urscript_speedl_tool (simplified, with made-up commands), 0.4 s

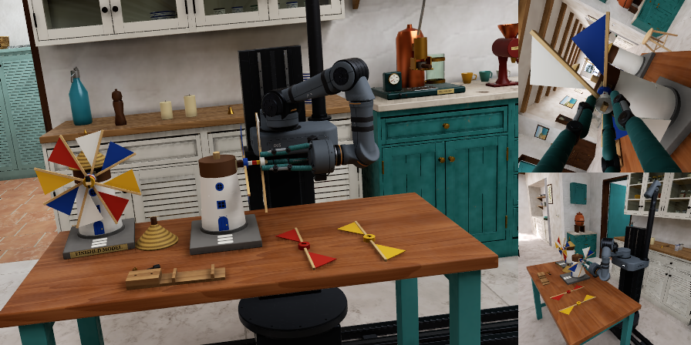R -15 377 1635, -100 -2 -10, -10 39 92, 30. Base. Camera 583, -2 24 97, 100 9 0

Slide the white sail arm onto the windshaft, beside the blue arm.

speedl(in_tool([0.000, -0.001, 0.076, 0.00, 0.00, 0.00]), a=5)
rq_move(206)
set_base([0.000, 0.000, 0.000])
